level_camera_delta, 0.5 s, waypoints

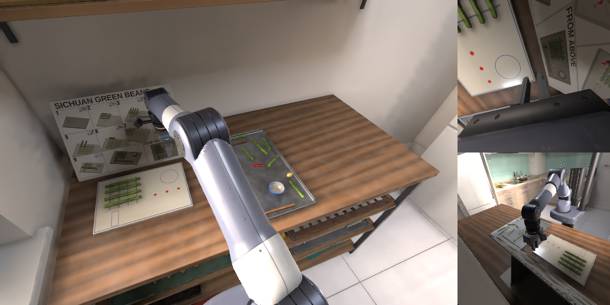R -230 594 618, -1 100 -1, -34 1 94, 17. Base. Camera 674, 0 70 72, 100 0 0

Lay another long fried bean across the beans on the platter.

R668502605508499477500 B500500500
